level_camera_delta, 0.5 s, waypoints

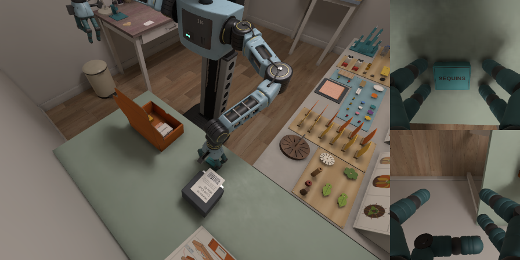R -473 421 831, -9 99 -10, 74 0 -67, 58, tips 19 -37 131, 19 37 131, -19 37 131, -19 20 93. L 76 735 370, 0 100 0, -75 0 66, 64, tips 19 40 131, 19 -40 131, -19 -40 131, -19 40 131. Base. Camera 752, 0 81 59, 100 0 0

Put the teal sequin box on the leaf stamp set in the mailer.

R500500500500500500501t500500500i500500499m500500500r500500500 L500500500500500500473t500485500i500514500m500514500r500486500 B500500500
